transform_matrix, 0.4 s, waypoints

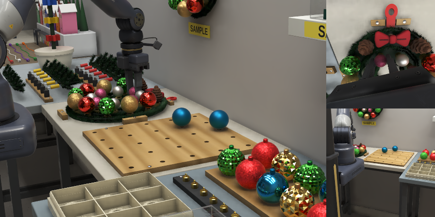R 530 220 31, 0 0 -100, 25 -97 0, 34. Base. Camera -32 -1342 423, 37 89 -26, 92 -40 -4
matrix: 0.969 0.249 0.001 0.530 0.249 -0.969 -0.002 0.220 0.000 0.002 -1.000 0.031; gripper: 0.034
base: 0.000 0.000 0.000

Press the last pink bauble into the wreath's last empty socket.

matrix: 0.969 0.249 0.001 0.530 0.249 -0.969 -0.003 0.220 0.000 0.003 -1.000 0.028; gripper: 0.049
